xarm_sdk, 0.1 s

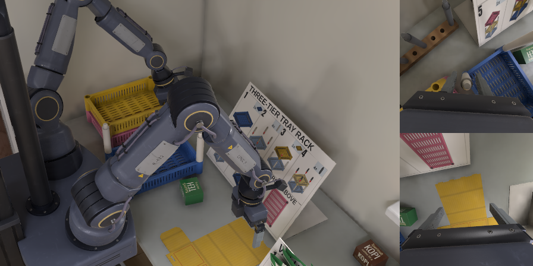R 418 -327 107, 0 0 -100, -15 -99 0, 110. L 504 166 134, 24 -24 -94, -69 -72 0, 45. Base. Camera -212 -965 1238, 43 61 -67, 83 -55 4
right.set_servo_cartesian([418.2, -327.2, 106.6, 179.9, 0.2, -8.9])
right.set_gripper_position(850)
left.set_servo_cartesian([504.1, 166.3, 133.5, 179.8, -20.0, -43.7])
left.set_gripper_position(345)
base.move(0.0, 0.0, 0.0)

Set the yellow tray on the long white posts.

right.set_servo_cartesian([417.7, -327.2, 106.9, 179.9, 0.1, -8.9])
left.set_servo_cartesian([496.1, 171.2, 167.9, 179.8, -19.4, -41.7])
base.move(0.1, 0.0, 0.0)
